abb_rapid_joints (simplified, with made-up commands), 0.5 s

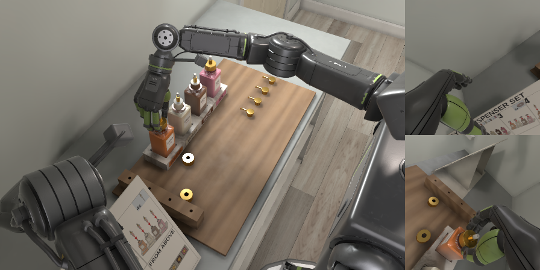R joints 86 13 -74 42 112 -84 -69, 594 -50 161, -1 1 -100, -13 99 1, 30, tips 16 23 125, 24 69 125, 6 68 126, -10 40 66, -22 39 59. L joints -12 125 36 95 112 -70 26, 467 356 411, 0 0 -100, -100 0 0, 96, tips 15 12 123, 21 -106 124, 4 -106 125, -13 -107 122, -28 -104 102. Torso joints 442. Base. Camera 158 455 920, 32 -54 -78, -86 -51 -1
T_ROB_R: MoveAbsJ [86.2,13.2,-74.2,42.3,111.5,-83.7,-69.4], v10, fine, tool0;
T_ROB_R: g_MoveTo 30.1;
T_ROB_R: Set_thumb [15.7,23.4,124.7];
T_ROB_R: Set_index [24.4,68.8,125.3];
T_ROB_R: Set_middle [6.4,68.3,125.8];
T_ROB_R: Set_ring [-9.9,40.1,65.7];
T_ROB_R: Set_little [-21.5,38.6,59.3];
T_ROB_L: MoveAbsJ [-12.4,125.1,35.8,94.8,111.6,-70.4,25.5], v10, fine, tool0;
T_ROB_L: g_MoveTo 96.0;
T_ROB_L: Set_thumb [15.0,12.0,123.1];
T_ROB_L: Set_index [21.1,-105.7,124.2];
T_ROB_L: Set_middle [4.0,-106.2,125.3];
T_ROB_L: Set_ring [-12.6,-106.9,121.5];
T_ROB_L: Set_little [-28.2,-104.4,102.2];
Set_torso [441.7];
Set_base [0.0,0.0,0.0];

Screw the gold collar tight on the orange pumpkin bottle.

T_ROB_R: MoveAbsJ [85.7,15.5,-74.1,47.1,110.1,-80.9,-64.1], v40, fine, tool0;
T_ROB_R: g_MoveTo 12.9;
T_ROB_R: Set_thumb [17.8,50.0,115.0];
T_ROB_R: Set_index [22.6,58.0,121.1];
T_ROB_R: Set_middle [5.4,57.3,120.0];
T_ROB_R: Set_ring [-9.9,40.1,61.0];
T_ROB_R: Set_little [-20.0,39.1,55.0];
T_ROB_L: MoveAbsJ [-12.3,125.1,35.8,95.0,111.6,-70.4,25.6], v10, fine, tool0;
T_ROB_L: Set_thumb [15.0,11.9,123.1];
Set_base [0.0,0.1,0.0];
